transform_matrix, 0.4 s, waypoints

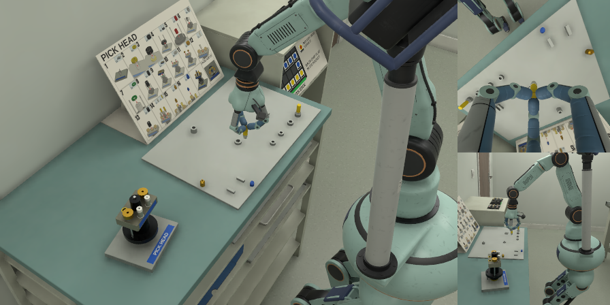R 380 114 128, 0 -1 -100, 81 58 0, 7, tips 0 -11 132, 11 6 132, -10 6 132. Base. Camera -285 889 1041, 49 -52 -70, -72 -69 1
matrix: -0.581 0.814 0.001 0.380 0.814 0.581 -0.008 0.114 -0.007 -0.004 -1.000 0.128; gripper: 0.007; thumb: 0.000 -0.011 0.132; index: 0.011 0.006 0.132; middle: -0.010 0.006 0.132
base: 0.000 0.000 0.000

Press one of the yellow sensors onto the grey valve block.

matrix: -0.469 0.883 0.002 0.381 0.883 0.469 0.006 0.211 0.004 0.004 -1.000 0.154; gripper: 0.000; thumb: 0.000 0.001 0.123; index: -0.005 -0.003 0.118; middle: 0.006 -0.004 0.118
